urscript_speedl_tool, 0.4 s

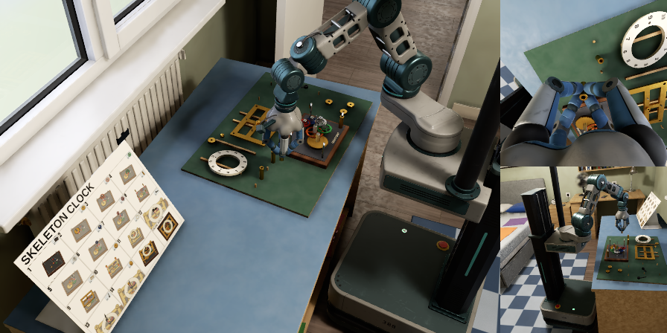R 93 1011 1114, -1 100 -1, 1 1 100, 8, tips 0 -14 156, 13 0 157, 0 13 157, -13 0 157. Base. Camera 1139, 0 70 72, 100 0 0

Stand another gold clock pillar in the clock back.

speedl(in_tool([-0.194, 0.101, -0.053, -0.01, 0.01, 0.28]), a=5)
rq_move(255)
set_thumb([0.000, 0.000, 0.000])
set_index([0.000, 0.000, 0.000])
set_middle([0.000, 0.000, 0.000])
set_ring([0.000, 0.000, 0.000])
set_base([0.000, 0.000, 0.000])
